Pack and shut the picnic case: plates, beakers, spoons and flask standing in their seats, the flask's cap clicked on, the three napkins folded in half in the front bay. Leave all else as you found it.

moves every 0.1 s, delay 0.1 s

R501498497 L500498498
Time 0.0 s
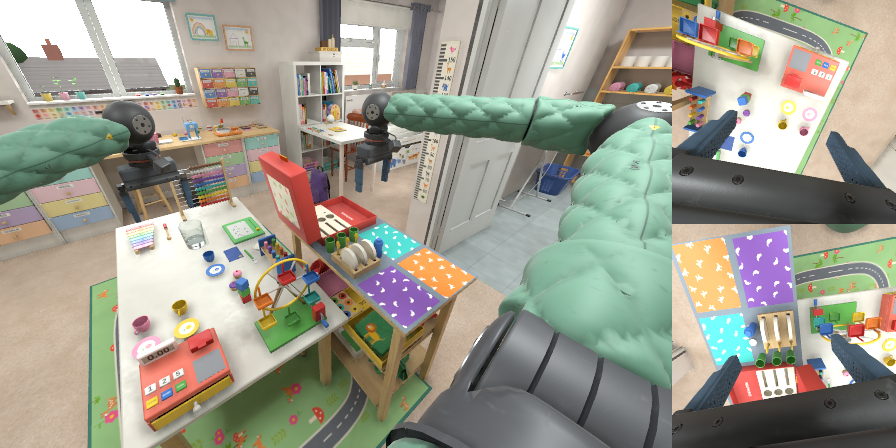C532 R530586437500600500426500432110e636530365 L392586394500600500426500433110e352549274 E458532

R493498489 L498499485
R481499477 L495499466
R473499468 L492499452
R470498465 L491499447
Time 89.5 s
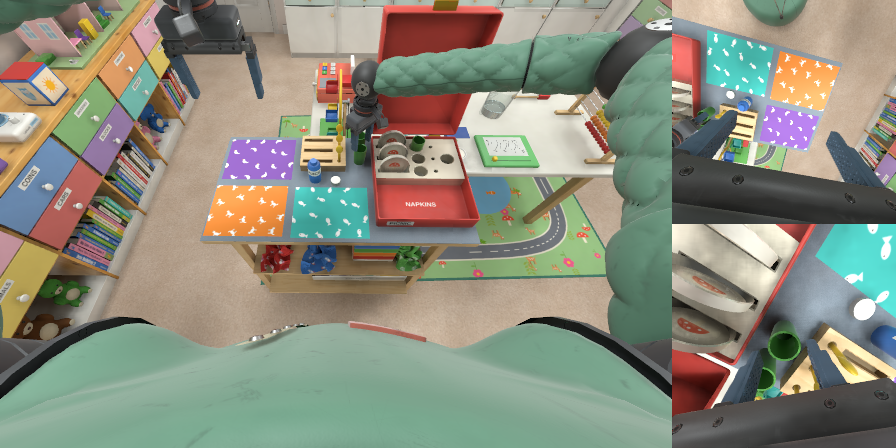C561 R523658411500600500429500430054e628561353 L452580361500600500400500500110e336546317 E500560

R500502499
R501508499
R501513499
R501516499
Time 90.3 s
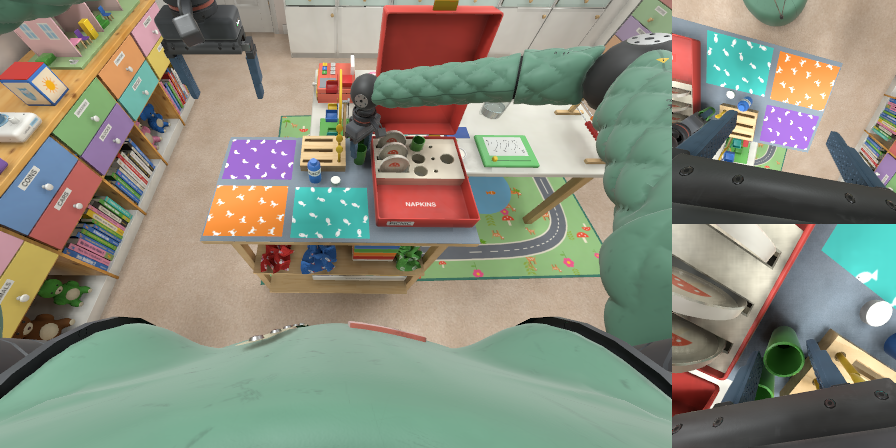C561 R523667411500600500429500430054e627566353 L452580361500600500400500500110e336546317 E500560

R501499499
hold
hold
R501499499500500500497
hold
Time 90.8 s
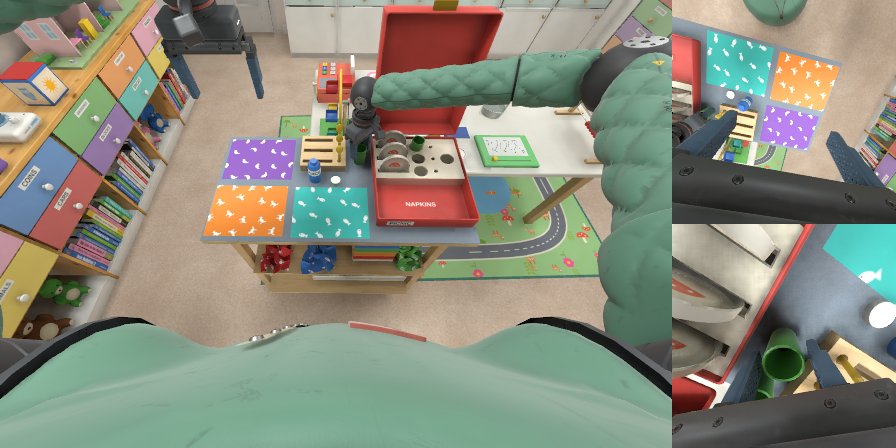C561 R523668411500600500429500430054e626567353 L452580361500600500400500500110e336546318 E500560

hold
R501498499500500500497
hold
R501498499501500500497
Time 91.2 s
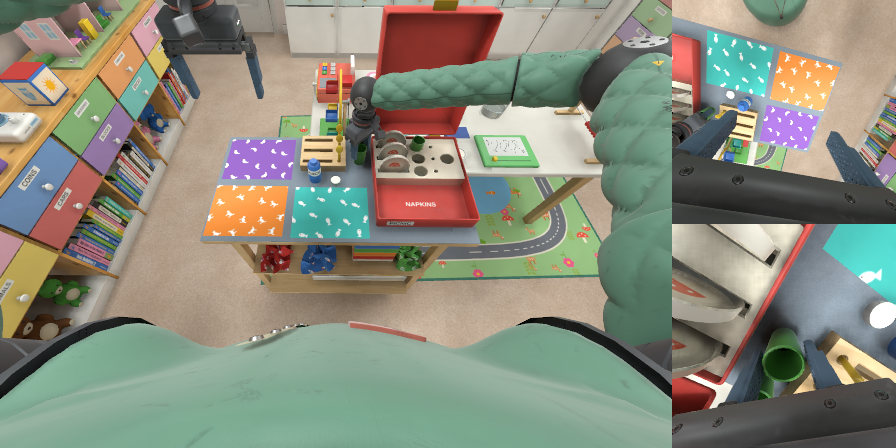C561 R523668411500600500429500430048e626567353 L452580361500600500400500500110e336546317 E500560

hold
R501499499500500500497
hold
R500499499500500500497
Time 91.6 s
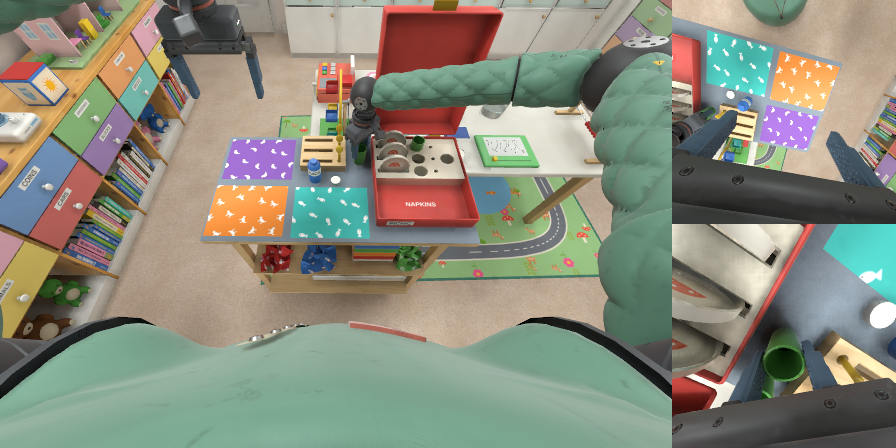C561 R523668411500600500429500430044e626567353 L452580361500600500400500500110e336546318 E500560

hold
R501499499
R501499499500500500497
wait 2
R501493499e495497503
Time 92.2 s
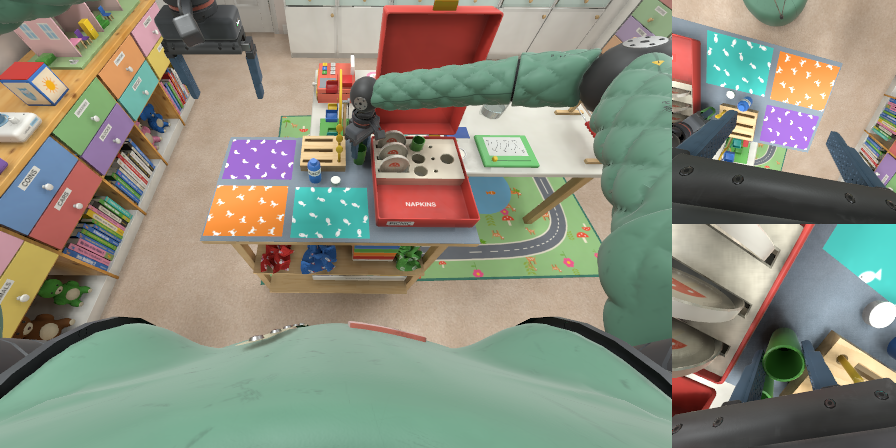C561 R523668411500600500429500430043e626567353 L452580361500600500400500500110e336546318 E500560

R501487499
R501478499
R501472498
R501465499
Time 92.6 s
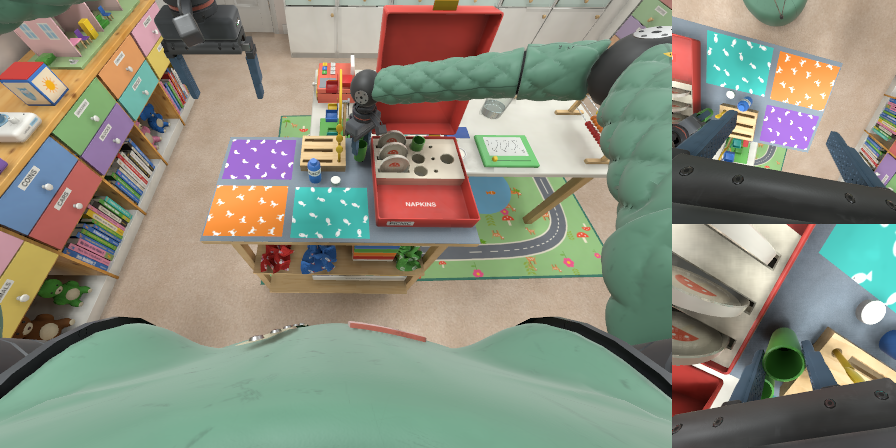C561 R523662411501600500429500430043e627564353 L452580361500600500400500500110e336546317 E500560

R501462499e502484500
R501461499e500483501
R504462499e503485499
R516470497500500501500e511490494
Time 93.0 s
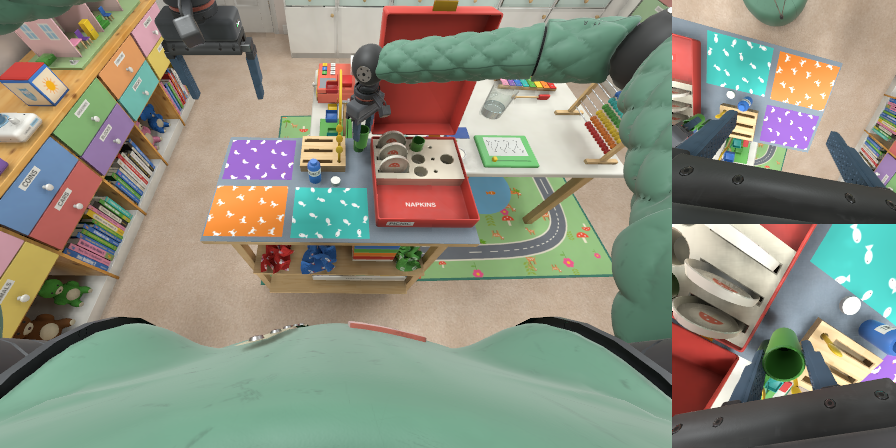C561 R523647411500600500429500430043e630556352 L452580361500600500400500500110e336546318 E500560

R529476496e519491489
R539487495e525495485
R544495494
R547499494
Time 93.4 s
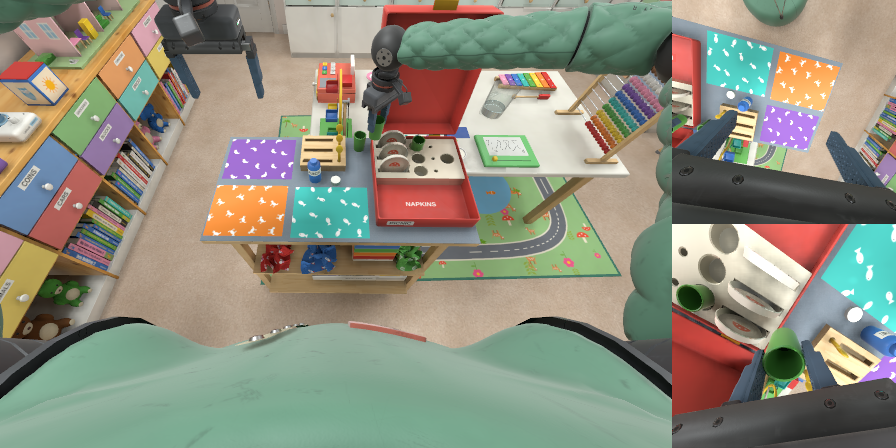C561 R536638410499600500429500430043e639550347 L452580361500600500400500500110e336546318 E500560

R545500493
R544499494e525502480
R545499494e523499479
R544499494
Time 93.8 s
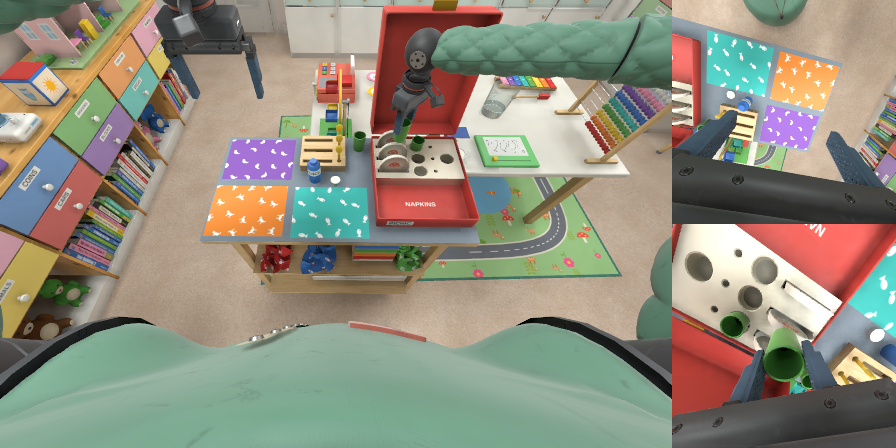C561 R555639408499600500429500430043e653551336 L452580361500600500400500500110e336546318 E500560

R542501494
R533507494
R523514496
R512521498e498509502
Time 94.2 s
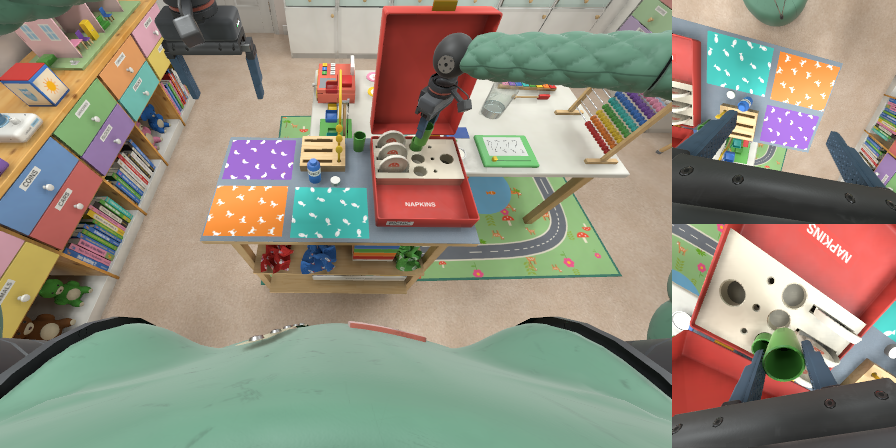C561 R570641406499600500429500430043e663551326 L452580361500600500400500500110e335546318 E500560

R504524499500500499500
R500525498
R499523498
R500517498
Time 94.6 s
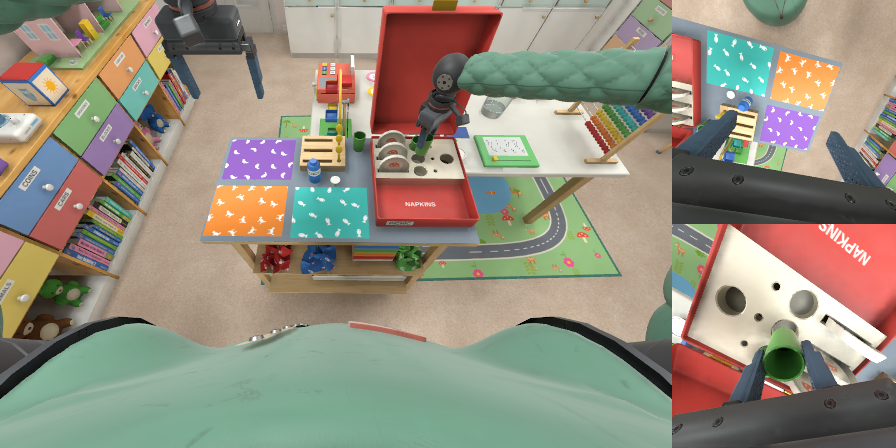C561 R573652405500600500429500430043e663555326 L452580361500600500400500500110e336546318 E500560

R500511499
R500505499
R500501499
hold
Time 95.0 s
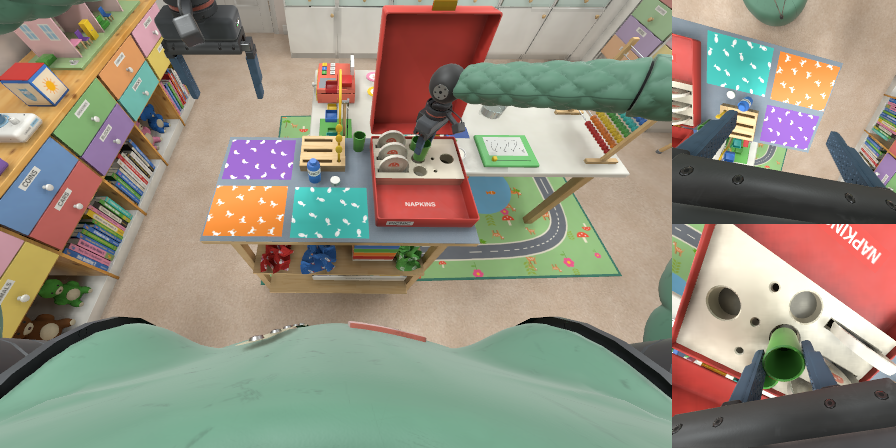C561 R572657405500600500429500430043e662558326 L452580361500600500400500500110e335546318 E500560

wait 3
R499498499
hold
R499498499
hold
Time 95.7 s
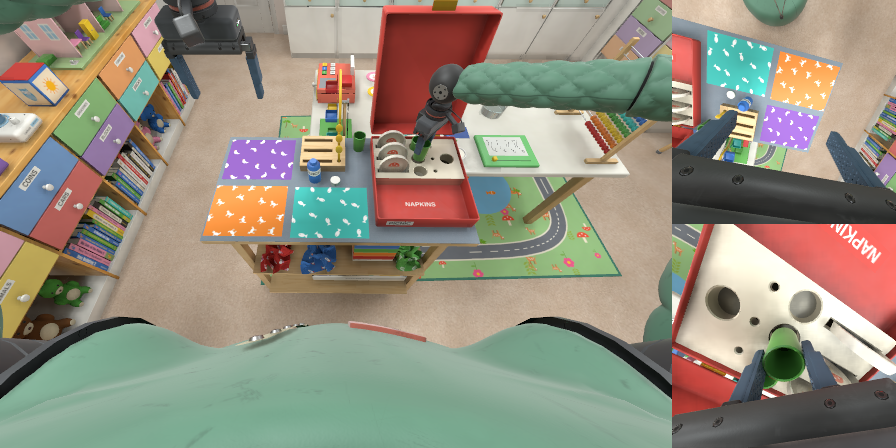C561 R572657405500600500429500430043e662558327 L452580361500600500400500500110e335546318 E500560

hold
R500502499
R500506499
R500509499
R500509499e493505507
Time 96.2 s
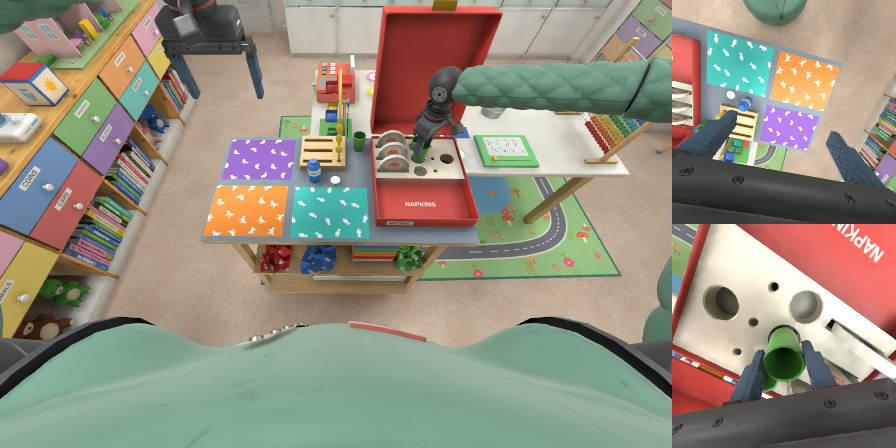C561 R572659405500600500429500430043e662559327 L452580361500600500400500500110e335546318 E500560

R500510499e493505507
R500510499e494505506
R499509499e493509506
R500507499e494509505
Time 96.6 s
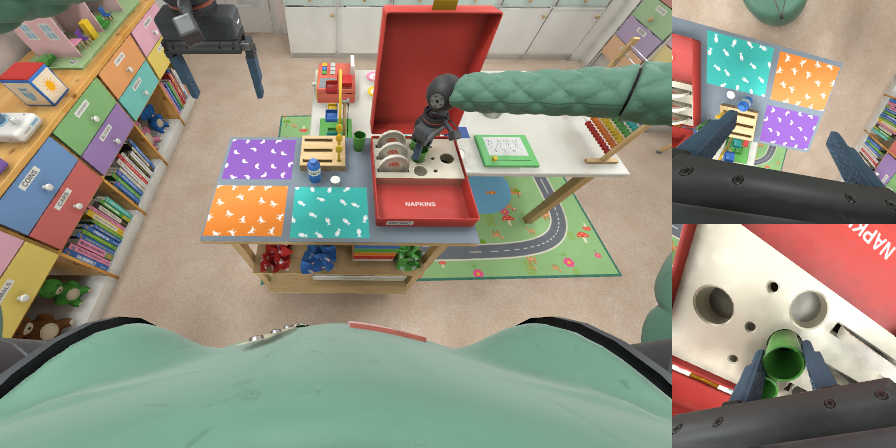C561 R572663405500600500429500430043e661560328 L452580361500600500400500500110e335546318 E500560

R500504499e495504505
hold
hold
hold
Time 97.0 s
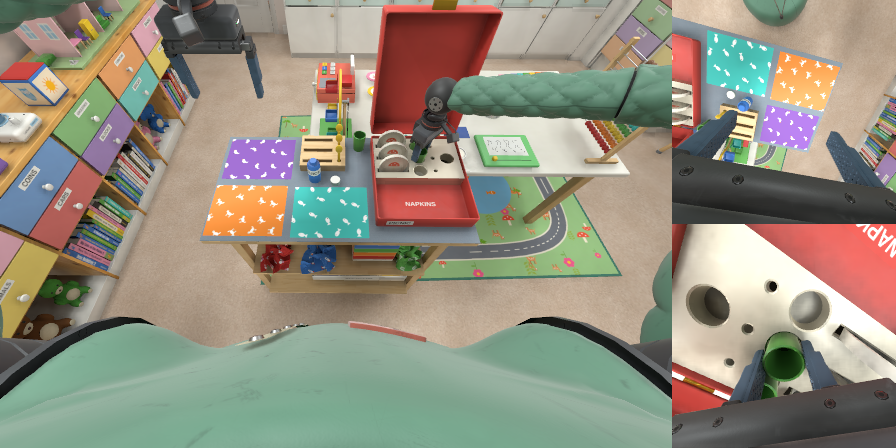C561 R572665405500600500429500430043e661561328 L452580361500600500400500500110e335546318 E500560

R500499499500500500508
hold
hold
hold
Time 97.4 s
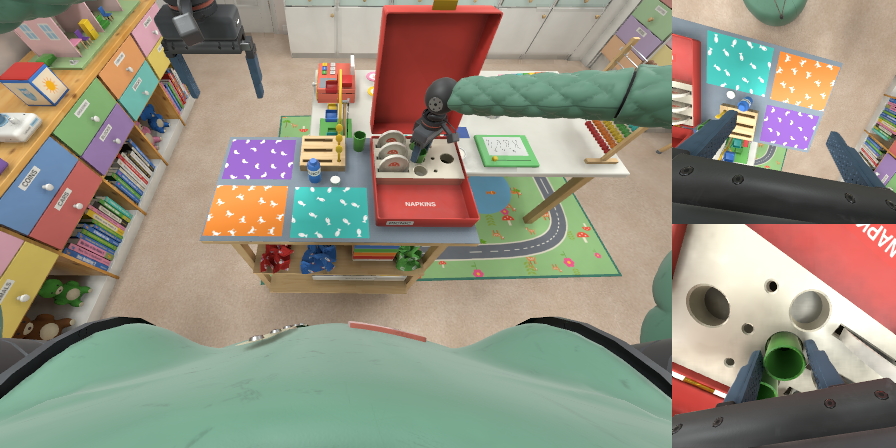C561 R572665405500600500429500430051e661561328 L452580361500600500400500500110e335546318 E500560

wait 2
R500492499
R500485499
R500478499
R500475499
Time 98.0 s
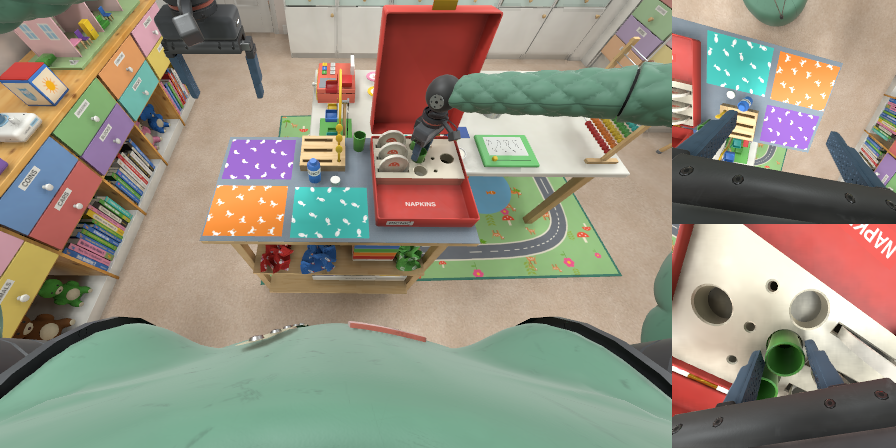C561 R572663405500600500429500430051e661560328 L452580361500600500400500500110e335546318 E500560

R500472499
R499471499
R494472499500498500500e495488506
R487473500500494500500
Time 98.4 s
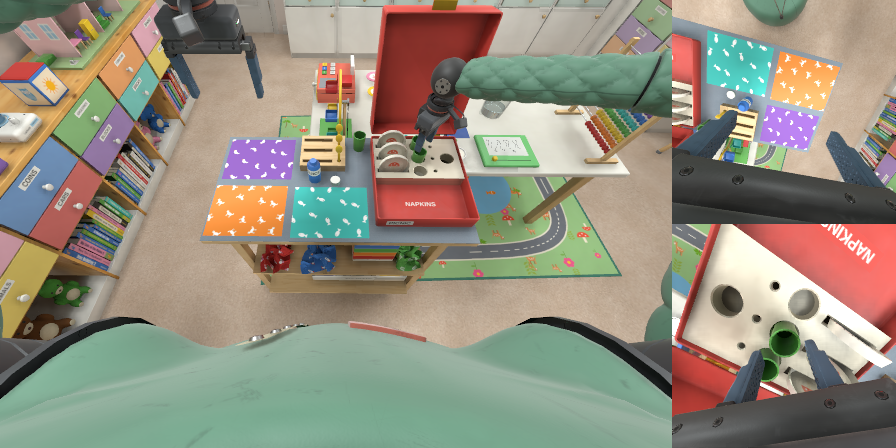C561 R572652405500600500429500430051e663556326 L452580361500600500400500500110e335546318 E500560

R476481501500489500500
R467493502500486500500
R462498503500484500500
R462498503500483500503e472502526
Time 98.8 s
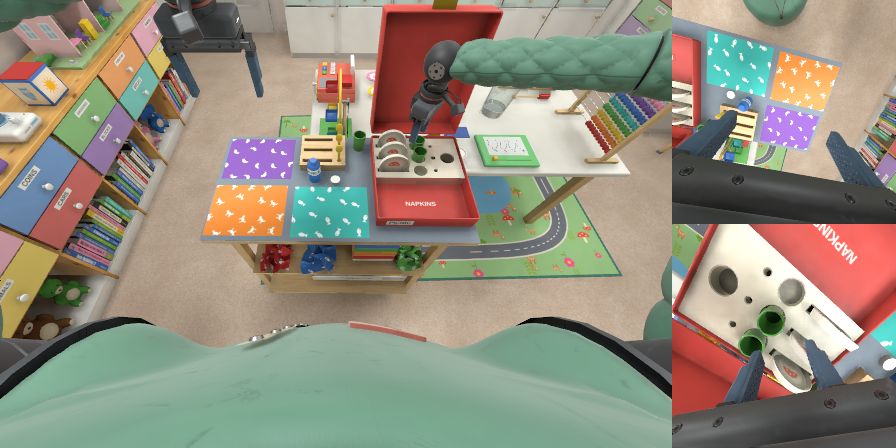C561 R563644406500600500440500420051e659552331 L452579361500600500400500500110e335546318 E500560

R462498502500483500500e469501527
R463498501500484500500
R463499501500483500500
R463499502500483500500
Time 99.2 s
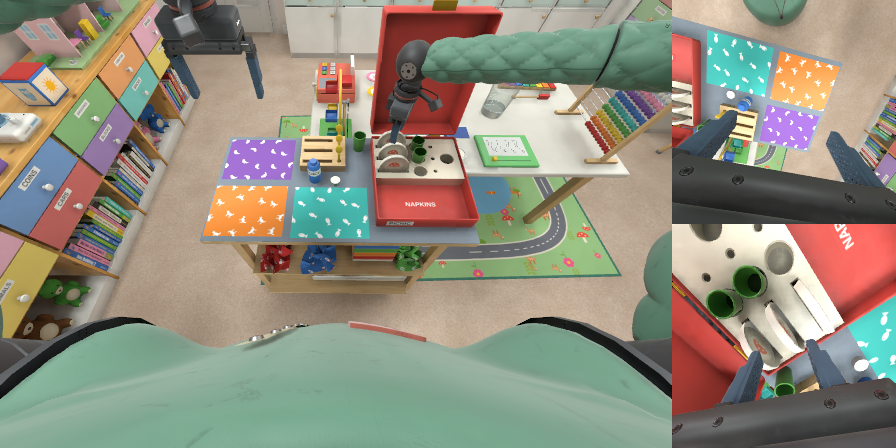C561 R547645407500600500461500408054e648552340 L452580361500600500400500500110e336546318 E500560

R463499503500484500500e469504522
R464499503501484500500e467503522
R469500505501484500500e470504519
R475501508500486501500e473508516
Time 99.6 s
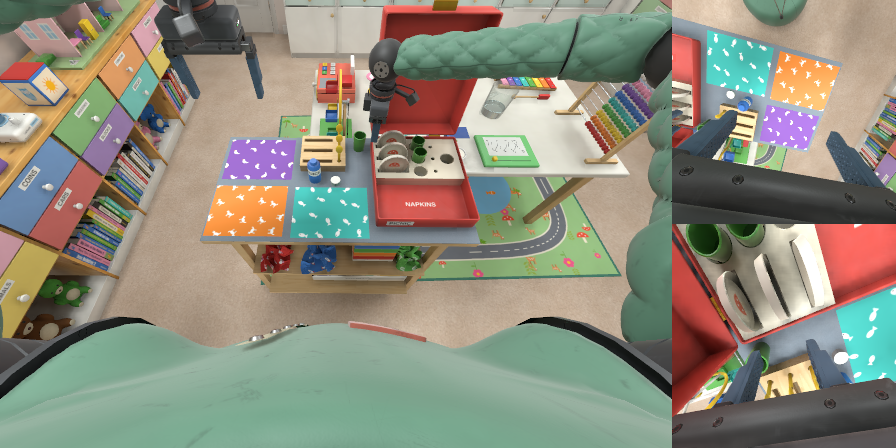C561 R531645409500600500485500401054e636553348 L452580361500600500400500500110e336546318 E500560

R482504516500491501500e475509514
R491508525e474510514
R498510529500499500500
R502511530
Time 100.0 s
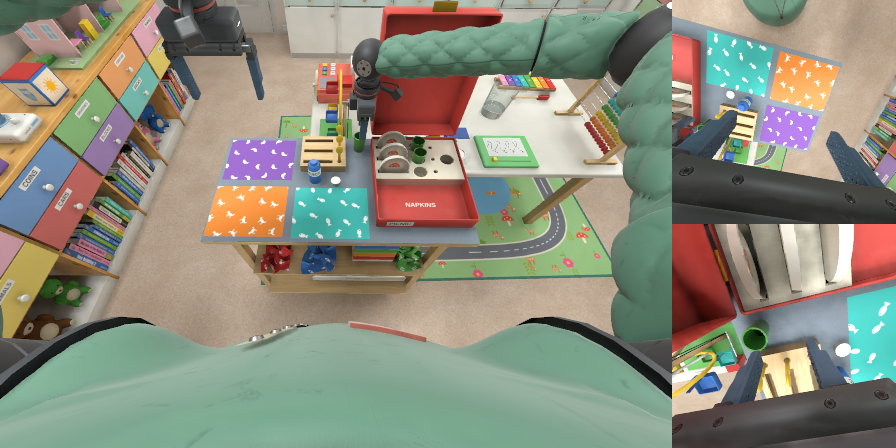C561 R523648416500600500499500400054e627555354 L452580361500600500400500500110e336547318 E500560

R504515523
R502520514
R502518506
R501512501
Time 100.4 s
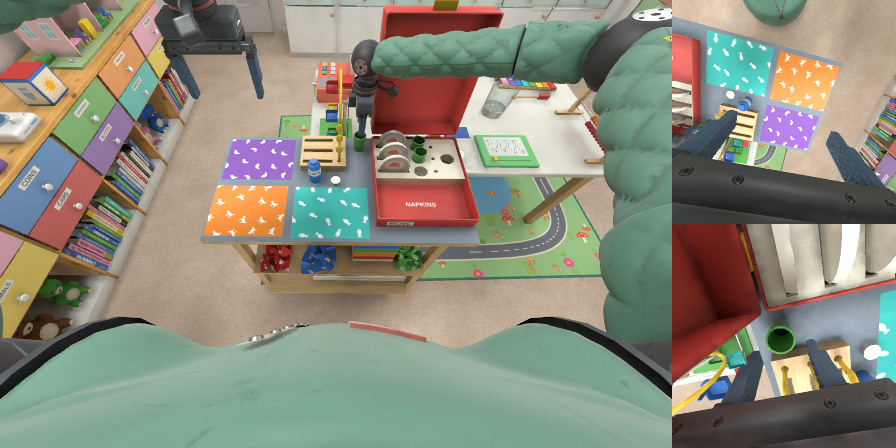C561 R523655426500600499499499400054e622560356 L452580361500600500400500500110e336546317 E500560

R501506499
hold
hold
hold
hold
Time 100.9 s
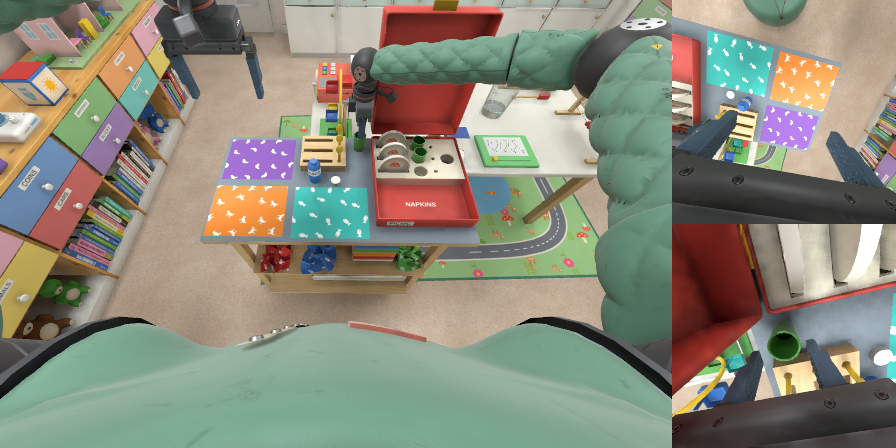C561 R523658427500600500499500400054e621562356 L452580361500600500400500500110e336546317 E500560

hold
hold
R502498499
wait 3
R500505498e492505503
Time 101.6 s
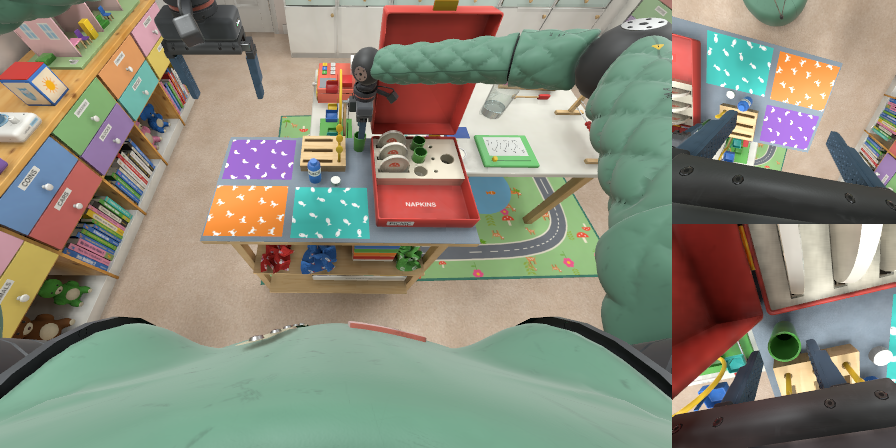C561 R524658427500600500499500400054e622562356 L452580361500600500400500500110e336546317 E500560

R500511498e490507504
R501516499501500500500
R501517499
R500515499
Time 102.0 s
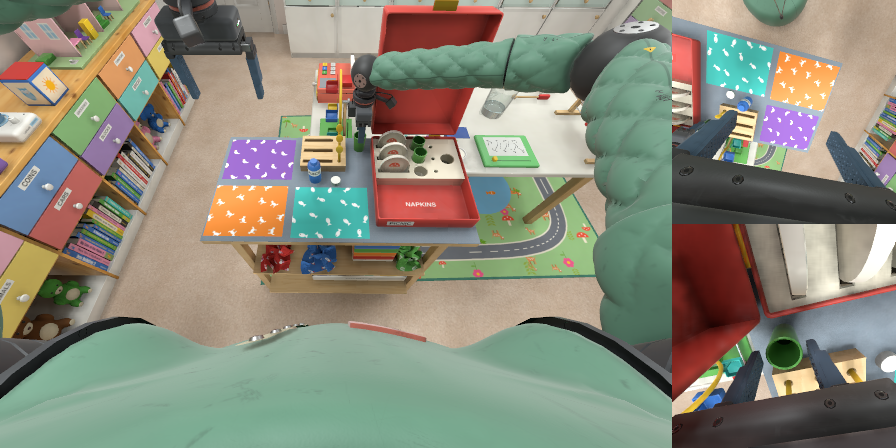C561 R524664427500600500499500400054e621563356 L452580361500600500400500500110e336546317 E500560

R500511499
R500506499
R501501499
hold
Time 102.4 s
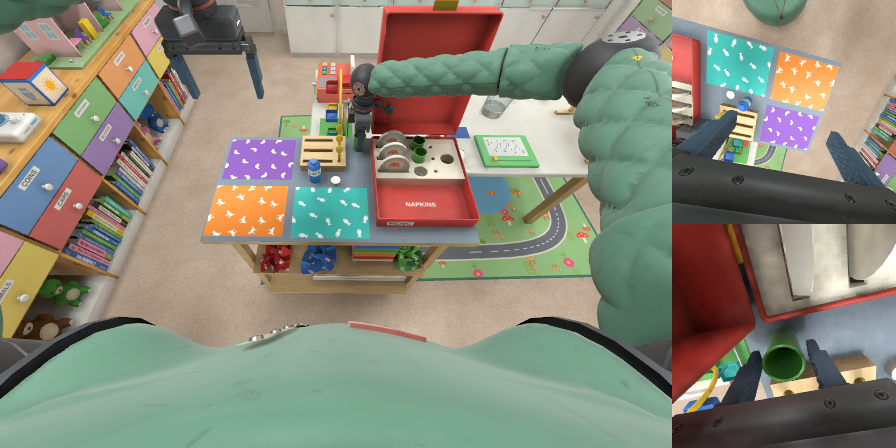C561 R523668427500600500499500400054e619567356 L452580361500600500400500500110e336546317 E500560

hold
R501498499500500500497
hold
R501498499500500500497
hold
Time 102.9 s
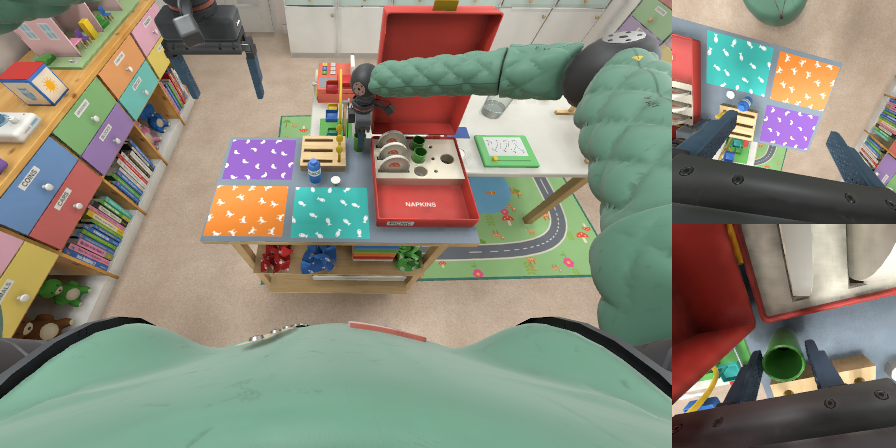C561 R523668427500600500499500400051e619567357 L452580361500600500400500500110e336546317 E500560

R501499499500500500497
hold
R500499499500500500497
hold
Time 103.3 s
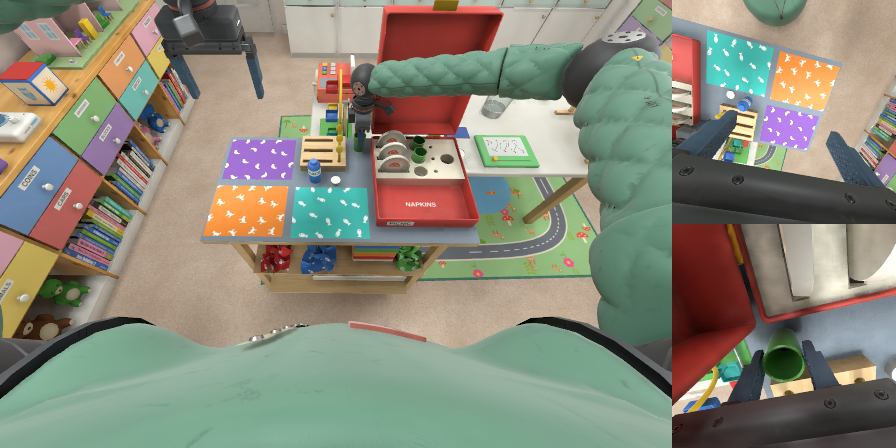C561 R524668427500600500499500400045e619567357 L452580361500600500400500500110e336546317 E500560

R501498499500500500497
hold
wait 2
R501493499
R501486498
